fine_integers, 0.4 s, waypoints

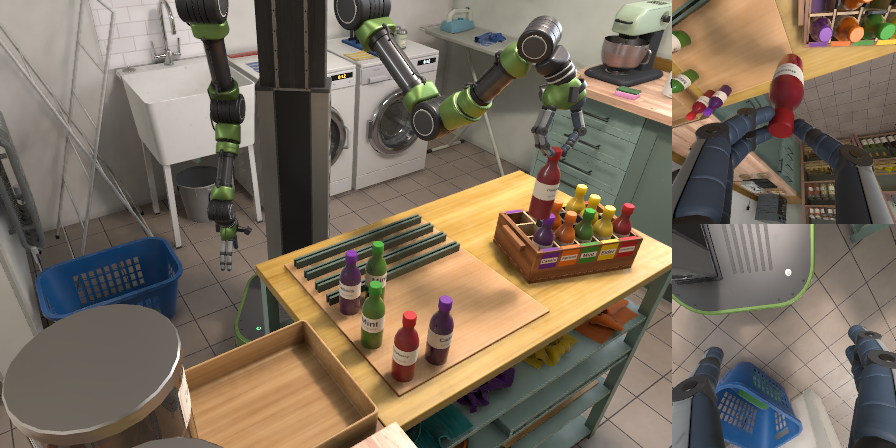R 99 -224 573, 9 0 -100, 100 -1 9, 126, tips 0 -75 146, 12 74 147, -12 74 147. L 535 662 1250, 32 0 -95, -15 99 -5, 17, tips 0 16 144, 12 -18 147, -12 -18 147. Base. Camera 1575 235 1731, -83 -4 -56, -6 100 1
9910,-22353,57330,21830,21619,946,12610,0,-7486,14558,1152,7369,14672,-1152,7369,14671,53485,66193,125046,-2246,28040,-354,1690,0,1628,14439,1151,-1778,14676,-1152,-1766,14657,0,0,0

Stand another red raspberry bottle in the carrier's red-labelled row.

9897,-22358,57323,21828,21615,966,12610,0,-7483,14560,1151,7360,14675,-1152,7360,14675,43204,80568,125291,-3338,27963,-228,216,0,-374,13439,1152,222,13778,-1151,47,13905,8,-8,-3
